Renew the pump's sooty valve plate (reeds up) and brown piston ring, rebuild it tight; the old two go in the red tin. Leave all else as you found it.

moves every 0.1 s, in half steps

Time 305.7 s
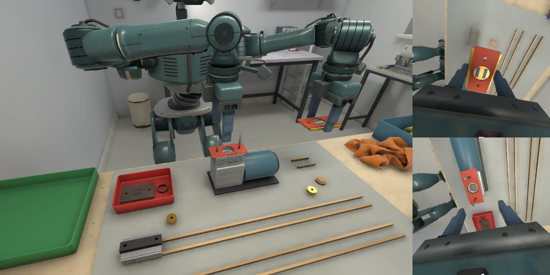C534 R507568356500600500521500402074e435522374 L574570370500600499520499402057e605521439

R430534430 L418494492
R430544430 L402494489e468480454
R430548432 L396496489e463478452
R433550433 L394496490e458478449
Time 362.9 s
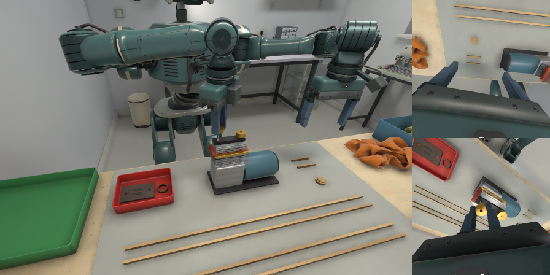C534 R507571363500600500554500584023e432525373 L579571370500600500400500495100e607530439

R497520503
R500516500
R500510500
R500506500
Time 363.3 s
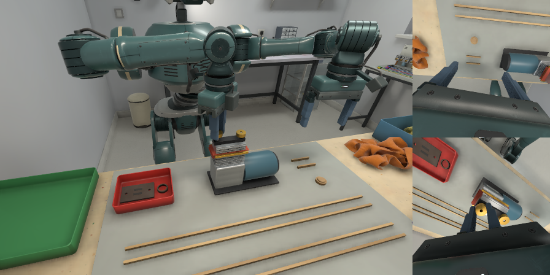C534 R507574363500600500554500584023e432526372 L579571370500600500400500495100e607530439

R500504500
hold
hold
R500502500
R500506500
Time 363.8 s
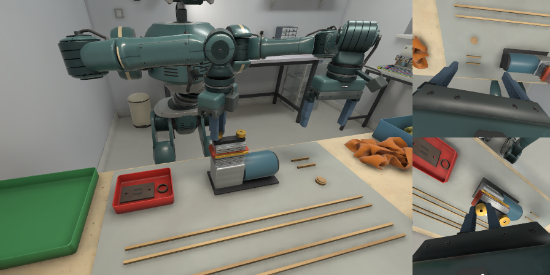C534 R507575363500600500554500584023e432527372 L579571370500600500400500495100e607530439

R499508498
R499506498500508500500
R499506498503546501500
R499506498503586501500
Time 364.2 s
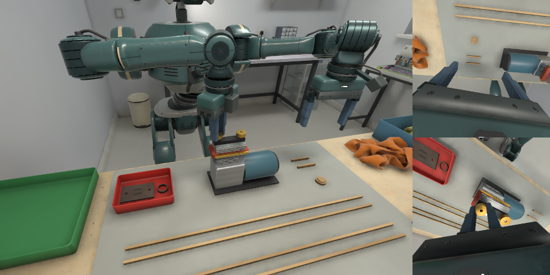C534 R507576363500600500564500577023e432527372 L579571370500600500400500495100e607530439

R499506498503608501500
R499506498503614501500
R499506498503616501500e499486503
R499506498503616501500
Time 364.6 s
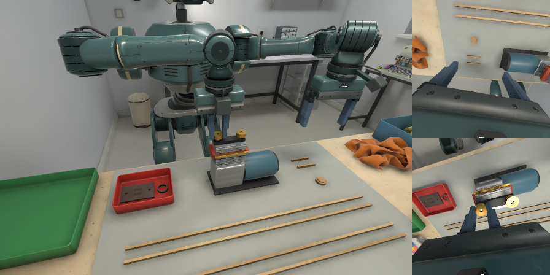C534 R507576363500600500600500508023e432524373 L579571370500600500400500495100e607530439

R499506498503616501500
R499506498503614503500
R499506498503614503500
R499506498503614501500
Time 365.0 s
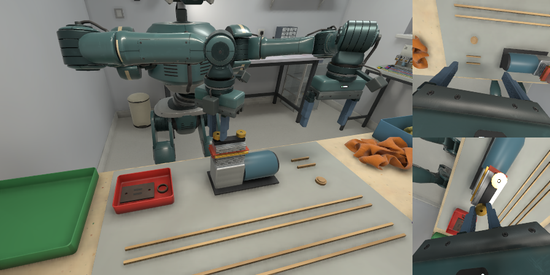C534 R507576363500600500580500441023e432522373 L579571370500600500400500495100e607530439

R499504498503616501500
R500504500503616503500
R500504500503614503500e505478507
R500504500503614503500
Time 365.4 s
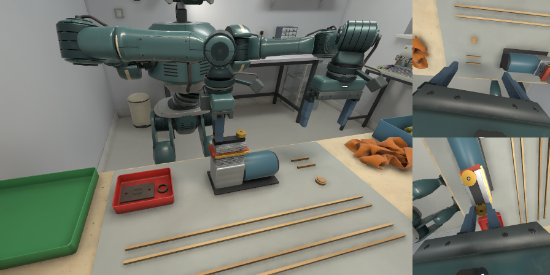C534 R507576363500600500501500400023e432519374 L579571370500600500400500495100e607530439

R500504500503614501500
R500504500503614501500
R500504500504614501500
R500504500504614501500
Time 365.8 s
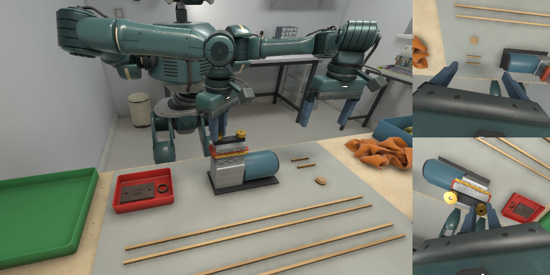C534 R507576363500600499427499432023e432515375 L579571370500600500400500495100e607530439

R501502502504614501500
R503502501504614501500
R503502501504614501500
R503502501503614501500
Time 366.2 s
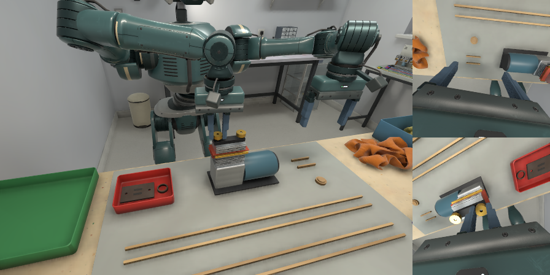C534 R507576363500600500400500497023e433511377 L579571370500600500400500495100e607530439

R503502501503614501500 L500500500
R503502501503612501500e509474514
R503502501503612501500
R504502501503606501500
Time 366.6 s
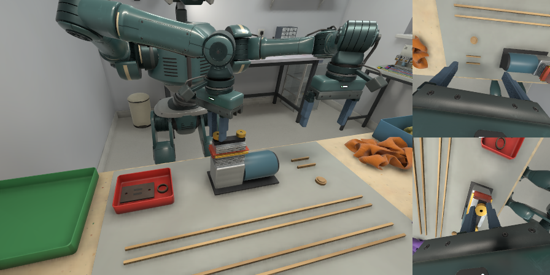C534 R507576363500600499430500571023e434506379 L579571370500600500400500495100e607530439

R504502501503568501500
R504500501502526499500
hold
hold
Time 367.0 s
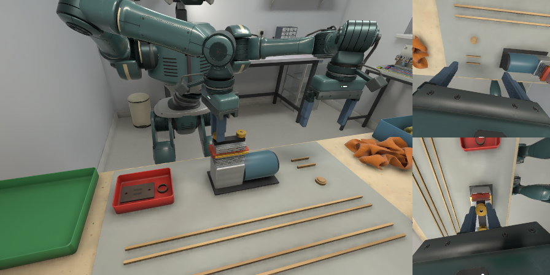C534 R507576363499600499464500593023e435504381 L579570370500600500400500495100e607530439

R504502501502456499510
R504502501499412498508
R500502500499392498500
R498500501499390498500
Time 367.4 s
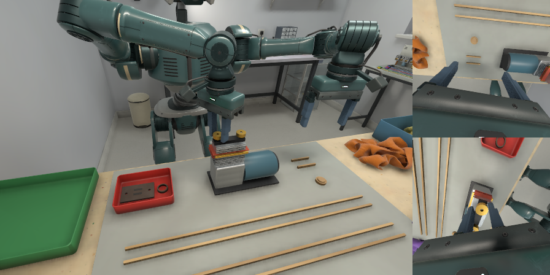C534 R507577363500600500424500565031e434508379 L579571370500600500400499495100e607530439

R498500501500390500500
R500500500497392499500
R500500500497392499500
R498500501497392499500e498512494
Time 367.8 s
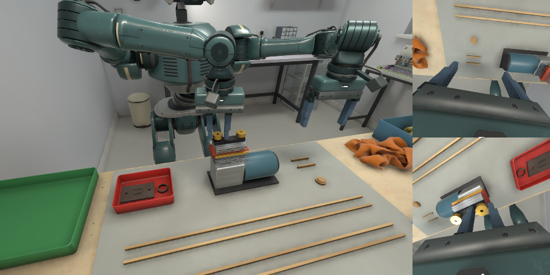C534 R507576363500600500400500491031e433513376 L579571370500600500400500495100e607530439

R499500498499392498500
R500500500499392498500
R500502500497392499500
R500502500497392499500
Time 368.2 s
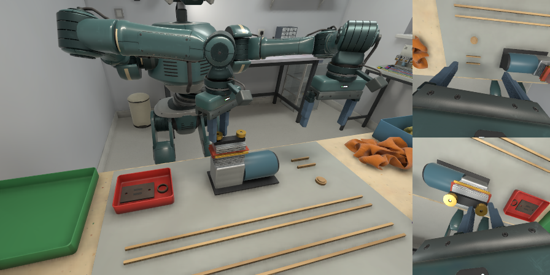C534 R507577363500600500436500423031e432516375 L579571370500600500400500495100e607530439

R500500500497392499500
R500500500499392498500
R500500500500390500500
R499502498499392498500e501508497
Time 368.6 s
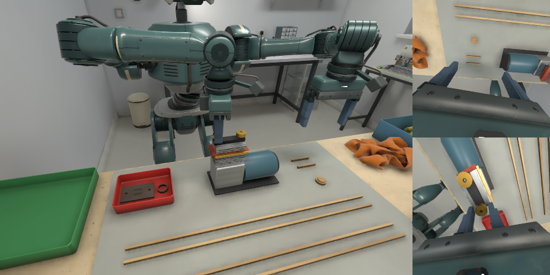C534 R507576363500600500510500400031e432520374 L579571370500600500400500495100e607530439

R500500500497392499500
R498500501497392499500
R498500501499392498500
R499500498499392498500
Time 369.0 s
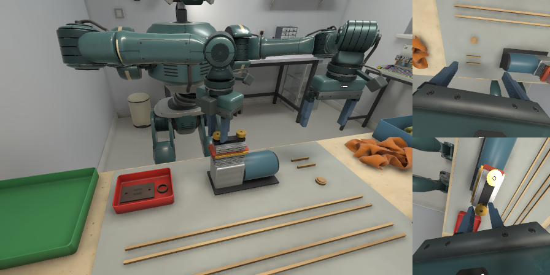C534 R507576363500600500577500436031e431522373 L579571370500600500400499495100e607530439

R500500500497392499500
R500502500497392499500
R500502500500390500500
R500500500500392500500
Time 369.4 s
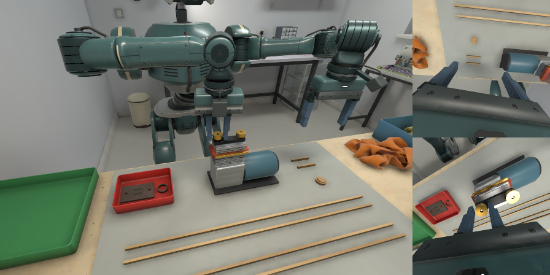C534 R507577363500600500599500510031e432525372 L579571370500600500400500495100e607530439

R500500500499392498500e502502499
R500500500499392498500
R500500500497392499500
R500500500497398499500
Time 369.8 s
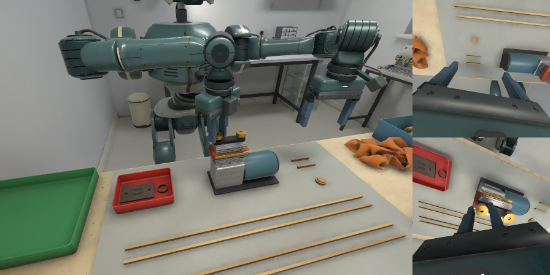C534 R507577363500600500571500571031e432527372 L579571370500600500400500495100e607530439

R500500500500434500500
hold
R500500500500496500500
R500500500500500500483
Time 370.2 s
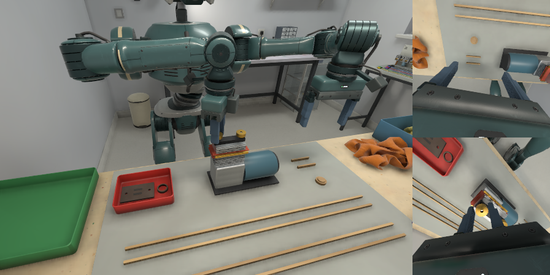C534 R507577363500600500538500592031e432528372 L579571370500600500400500495100e607530439

hold
R500502500
hold
R499502498500508500500
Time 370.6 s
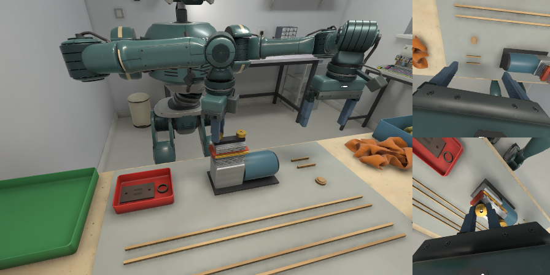C534 R507576363500600500538500593023e432528372 L579571370500600500400500495100e607530439

R499502498500546500500
R499502498500586500500
R499502498501606502500
R499502498501612502500
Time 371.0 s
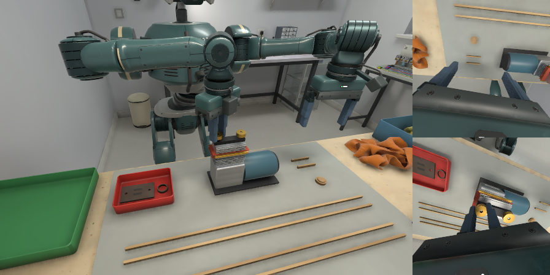C534 R507577363500600500571500570023e432527372 L579571370500600500400500495100e607530439

R499502498501612502500
R499502498503612501500
R499502498503612501500e503482503
R499502498503614503500
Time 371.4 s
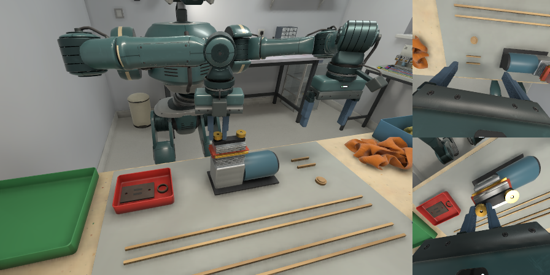C534 R507577363500600500599500488023e432524373 L579571370500600500400500495100e607530439

R499500498501614502500
R499500498501612502500
R499500498503612503500
R499500498503612503500
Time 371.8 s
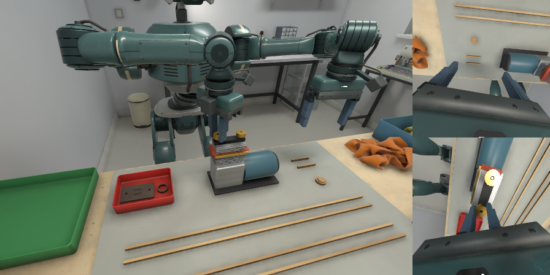C534 R507577363500600500559500419023e431522373 L579571370500600500400500495100e607530439

R499500498501612504500
R500500500501610502500
R500500500503610501500
R500500500503610501500
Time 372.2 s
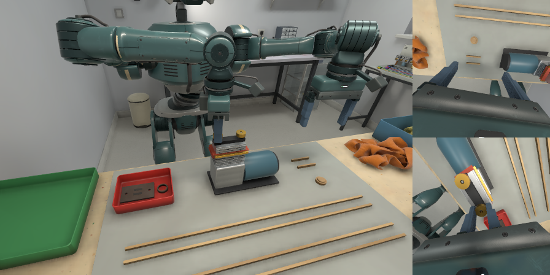C534 R507577363500600499483499402023e432519374 L579571370500600500400500495100e607530439

R500500500503612503500e505480507
R500498500505612502500
R500498500504610501500
R500498500503610501500
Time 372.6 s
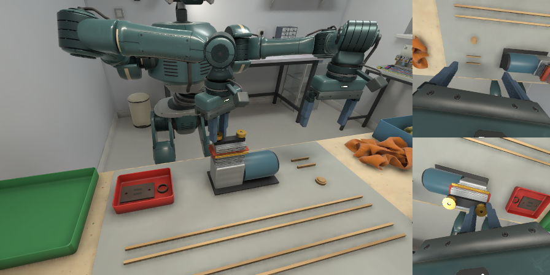C534 R507577363500600500423500437023e432515375 L579571370500600500400500495100e607530439

R501498502503612501500
R503498501503612501500
R503498501503610501500
R503498501503610501500e507474512
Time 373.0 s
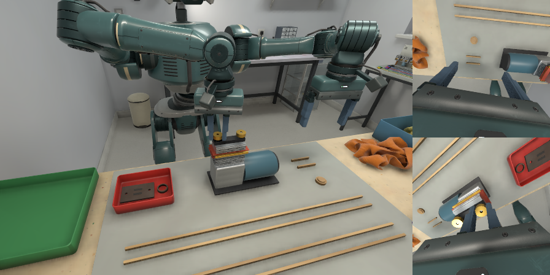C534 R507577363500600500402500522023e433512377 L578571370500600500400500495100e607530439

R503498501503610501500
R503498501503610501500
R504498501503610501500
R504496501503604501500
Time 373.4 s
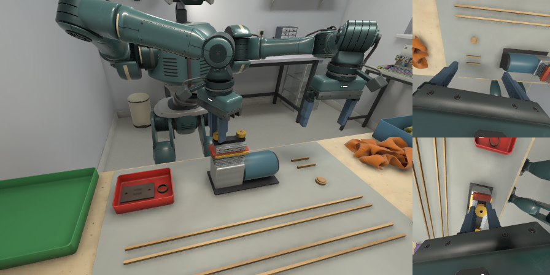C534 R507577363500600500439500580023e434506379 L579571370500600500400500495100e607530439

R504496501503566501500
R504496501502526499500
hold
hold
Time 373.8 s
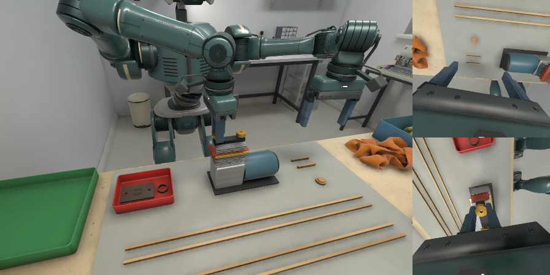C534 R507577363500600500476500597023e435504380 L579571370500600500400500495100e607530439

R504498501500452500510
R504498501499406498508
R502498499499386498500
R497500499499384498500
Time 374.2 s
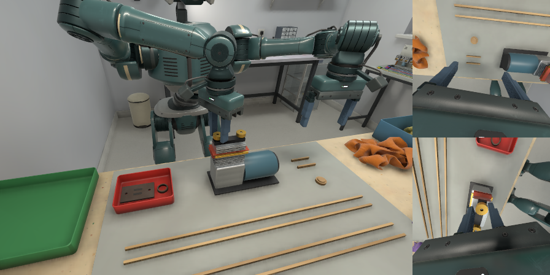C534 R507577363500600500430500571031e434508378 L579571370500600500400499495100e607530439

R498502501497384499500
R498502501497384499500
R500500500497386499500e497516492
R499500498497386499500
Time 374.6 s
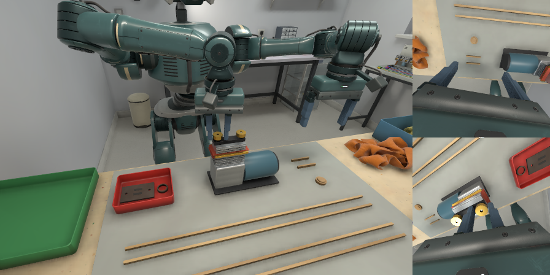C534 R507577363500600500400500495031e433513376 L579571370500600500400499495100e607530439

R500500500497386499500
R498502501500384500500
R500500500499384498500
R500500500497386499500
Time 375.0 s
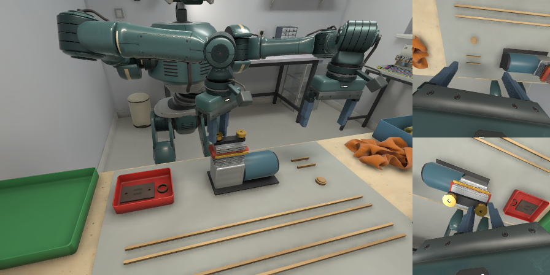C534 R507577363500600500437500423031e432517375 L579571370500600500400500495100e607530439

R500500500497386499500
R500500500497384499500e497512497
R500502500499384498500
R498500501499386498500
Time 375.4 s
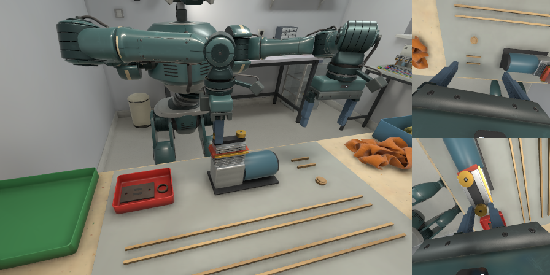C534 R507577363500600500515500401031e432520374 L579571370500600500400500495100e607530439

R498500501499386498500
R500500500497386499500
R500502500497386499500e499508498
R500500500499384498500
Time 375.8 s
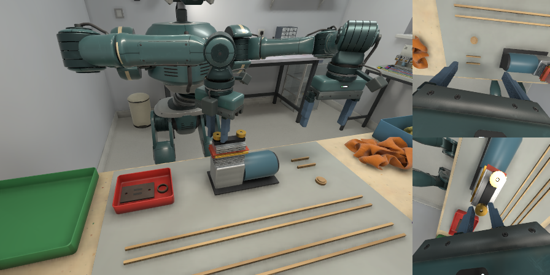C534 R507577363500600500583500444031e431523373 L579571370500600500400500495100e607530439

R499500498500384500500
R499500498497386499500
R500500500497386499500
R500502500499384498500
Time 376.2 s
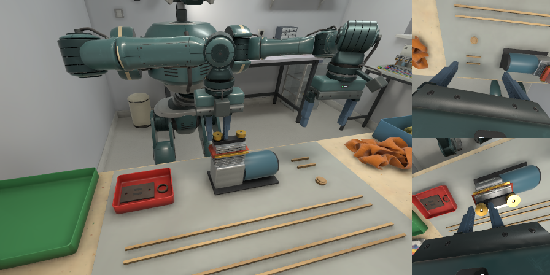C534 R507577363500600500597500524031e431526372 L579571370500600500400500495100e607530439

R500502500499384498500
R500500500497392499500e500502500
R500500500498432501500
R500500500500474500500
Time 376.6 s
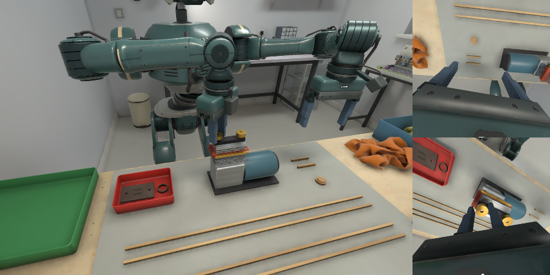C534 R507577363500600500560500580031e432527372 L579571370500600500400500495100e607530439

R500500500
R500500500500500500483
hold
R500502500
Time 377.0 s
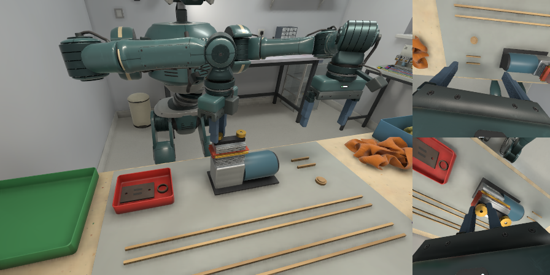C534 R507577363500600500556500583025e432527372 L579571370500600500400499495100e607530439

hold
R499502498500508500500
R499502498500548500500
R499502498501590502500
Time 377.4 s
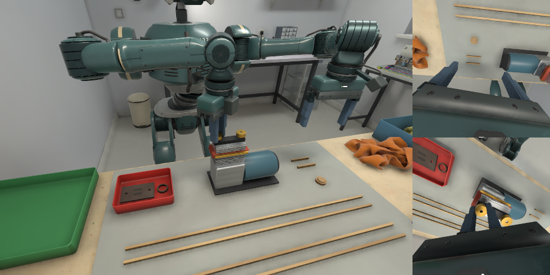C534 R507577363500600500567500574023e432527372 L579571370500600500400500495100e607530439

R497500499503610501500
R497500499503614501500
R499500498503616501500
R499500498501616502500
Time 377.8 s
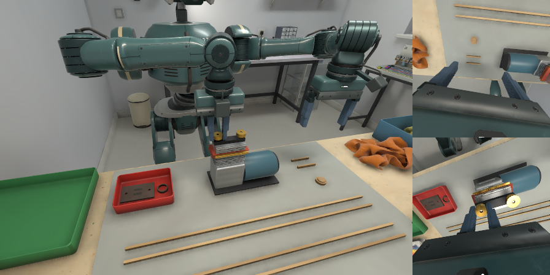C534 R507577363500600500600500503023e432525372 L579571370500600500400499495100e607530439

R500500500501616502500
R500500500501616502500
R500500500503616501500e501482504
R500500500503616503500
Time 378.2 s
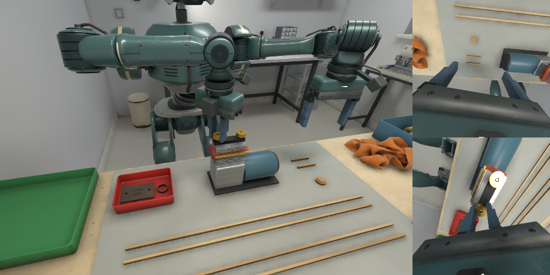C534 R507577363500600499569499428023e431523373 L579571370500600500400500495100e607530439

R500500500503616503500
R500500500503614501500
R500500500503614501500
R500498500503616501500
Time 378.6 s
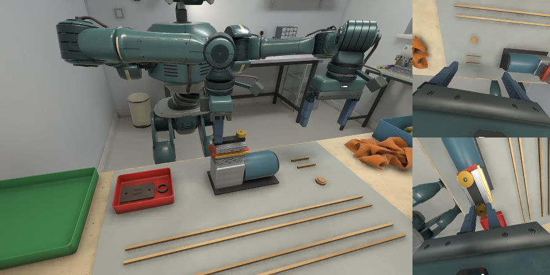C534 R507577363500600499503499400023e432520374 L579571370500600500400500495100e607530439

R500498500503616501500
R500498500504614501500
R500498500504614501500e503478508
R502498499503616501500 Le500494500
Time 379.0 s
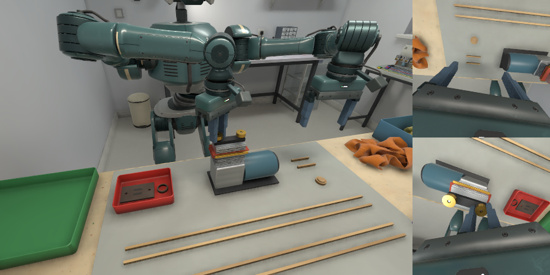C534 R507577363500600500428500430023e432516375 L579571370500600500400499495100e607530439

R502498499503616501500
R502498499503614501500
R502498499503614501500
R502498499503616501500
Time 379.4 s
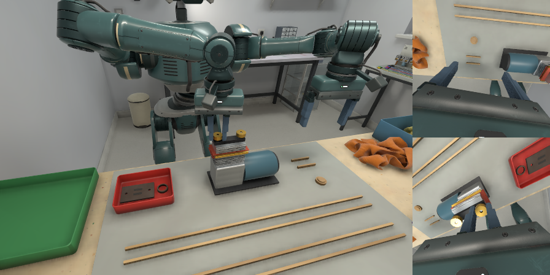C534 R507577363500600500400500507023e433511376 L579571370500600500400500495100e607530439

R502498499501616502500
R503496501501614502500
R503496501503614501500
R503496501503608501500
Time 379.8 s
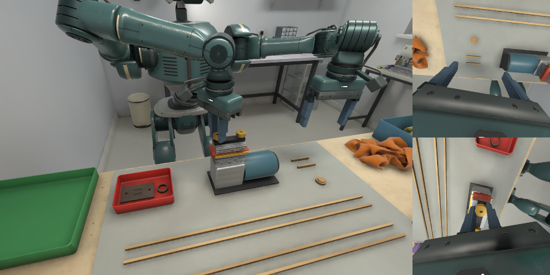C534 R507577363500600500438500579023e434507379 L579571370500600500400500495100e607530439

R503496501503570501500
hold
hold
hold
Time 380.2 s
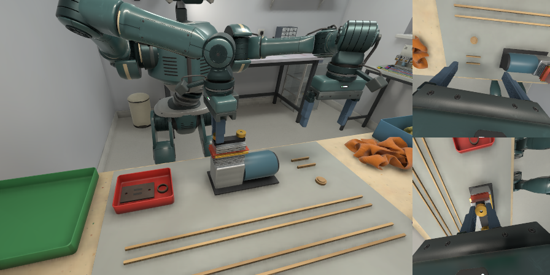C534 R507577363500600500475500597023e435505380 L579571370500600500400500495100e607530439

R503496501500456500510
R503496501499412498508
R502498499499394498500
R499502498500392500500
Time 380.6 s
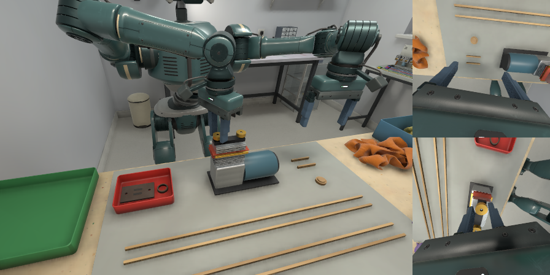C534 R507577363500600500432500574031e434508378 L579571370500600500400499495100e607530439

R498502501498392501500
R498500501497394499500
R498502501497394499500
R500502500499394498500
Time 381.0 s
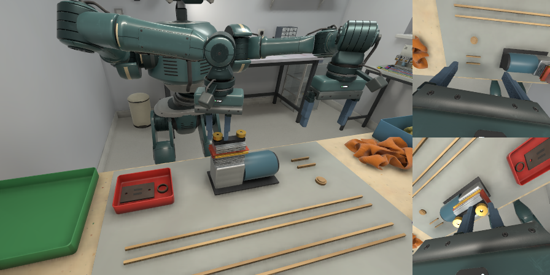C534 R507577363500600500400500505031e432513376 L579571370500600500400500495100e607530439

R500500500499392498500e499514496
R500500500497392499500
R500500500497394499500
R500500500497394499500
